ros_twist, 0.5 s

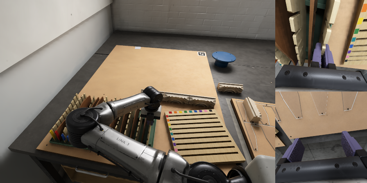R 379 -360 220, 0 0 -100, 0 -100 0, 94. L 406 401 109, 0 0 -100, 0 -100 0, 6. Camera -130 357 756, 75 16 -64, 20 -98 -1

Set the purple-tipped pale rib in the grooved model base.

right_twist: {linear: {x: 0.000, y: 0.000, z: 0.000}, angular: {x: 0.00, y: 0.00, z: 0.00}}
right_gripper: {position: 0.094}
left_twist: {linear: {x: 0.001, y: 0.001, z: 0.129}, angular: {x: 0.00, y: 0.00, z: 0.00}}
left_gripper: {position: 0.000}
